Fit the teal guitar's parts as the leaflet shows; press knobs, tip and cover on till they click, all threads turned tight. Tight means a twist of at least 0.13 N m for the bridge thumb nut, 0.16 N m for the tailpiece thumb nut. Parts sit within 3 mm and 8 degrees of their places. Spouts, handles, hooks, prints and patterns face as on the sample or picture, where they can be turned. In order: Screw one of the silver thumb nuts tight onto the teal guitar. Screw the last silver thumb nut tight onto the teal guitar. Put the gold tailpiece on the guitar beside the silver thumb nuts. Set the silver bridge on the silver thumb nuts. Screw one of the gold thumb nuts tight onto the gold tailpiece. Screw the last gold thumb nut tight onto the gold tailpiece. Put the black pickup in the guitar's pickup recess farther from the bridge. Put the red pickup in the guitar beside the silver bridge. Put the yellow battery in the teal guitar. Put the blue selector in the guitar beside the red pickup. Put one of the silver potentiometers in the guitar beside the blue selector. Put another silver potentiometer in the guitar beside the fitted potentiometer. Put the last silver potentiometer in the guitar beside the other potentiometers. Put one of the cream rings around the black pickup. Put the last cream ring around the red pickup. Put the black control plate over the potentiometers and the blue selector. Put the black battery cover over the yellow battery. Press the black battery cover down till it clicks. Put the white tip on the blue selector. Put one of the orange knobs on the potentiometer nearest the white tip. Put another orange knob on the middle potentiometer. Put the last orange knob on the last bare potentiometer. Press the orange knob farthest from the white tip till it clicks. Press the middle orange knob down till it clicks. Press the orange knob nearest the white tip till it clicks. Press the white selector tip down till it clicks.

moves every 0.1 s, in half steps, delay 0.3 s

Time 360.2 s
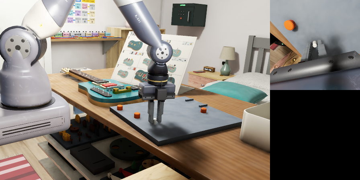C515 R524581456500600500596500528014e480450452

R496496503500500500496
R497486501
R495466506
R487446516
R471438535
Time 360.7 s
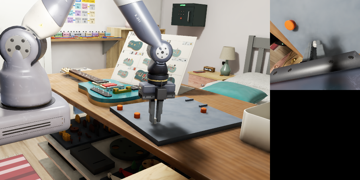C515 R524580456500600500596500528011e480450452

R455450558
R445468573
R438486581
R437496583
